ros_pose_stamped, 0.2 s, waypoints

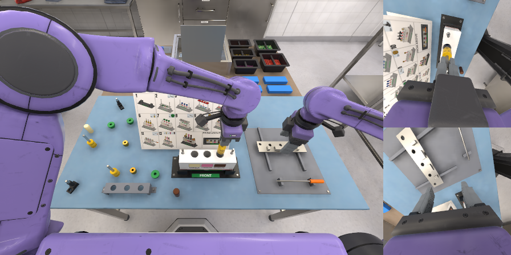R 420 -346 177, 0 0 -100, -95 30 0, 67. L 399 -111 223, 0 0 -100, -100 1 0, 9. Base. Head 0 55. Camera 123 -1 693, 57 0 -82, 0 -100 0
right_pose: {position: {x: 0.4201, y: -0.3463, z: 0.1770}, orientation: {x: -0.590, y: 0.807, z: 0.001, w: 0.001}}
right_gripper: {position: 0.0668}
left_pose: {position: {x: 0.3992, y: -0.1114, z: 0.2225}, orientation: {x: 0.703, y: -0.711, z: 0.000, w: 0.001}}
left_gripper: {position: 0.0088}
base: {forward: 0.0000, left: 0.0000, turn_left: 0.000}
head: {pan: 0.001, tilt: 0.958}

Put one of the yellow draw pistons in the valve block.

right_pose: {position: {x: 0.4202, y: -0.3461, z: 0.1779}, orientation: {x: -0.590, y: 0.807, z: -0.001, w: -0.001}}
left_pose: {position: {x: 0.3993, y: -0.1106, z: 0.2064}, orientation: {x: 0.703, y: -0.711, z: 0.002, w: 0.001}}
left_gripper: {position: 0.0003}
base: {forward: 0.0001, left: 0.0000, turn_left: 0.000}
head: {pan: 0.001, tilt: 0.955}
